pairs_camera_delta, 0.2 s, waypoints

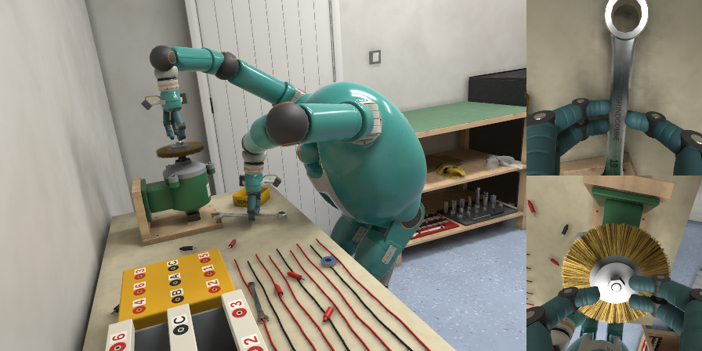R -254 -107 1150, 12 95 30, -48 -21 85, 29, tips 0 -24 129, 12 23 130, -12 23 130. L -32 127 1185, -3 94 33, -5 32 -94, 14, tips 0 19 130, 12 -11 132, -12 -12 131. Base. Camera 1282, -12 -95 -29

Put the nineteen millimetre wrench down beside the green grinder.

R: position x=+0 y=+0 z=+0 rotation rx=+0.0 ry=+0.0 rz=+0.0 grip=-1 thumb thumb_x=+0 thumb_y=+0 thumb_z=-1 index index_x=+0 index_y=-1 index_z=+0 middle middle_x=+0 middle_y=-1 middle_z=+0 | L: position x=-3 y=+5 z=+2 rotation rx=+0.0 ry=+0.0 rz=+0.2 grip=-14 thumb thumb_x=+0 thumb_y=-11 thumb_z=-6 index index_x=+0 index_y=+8 index_z=-4 middle middle_x=+0 middle_y=+10 middle_z=-6
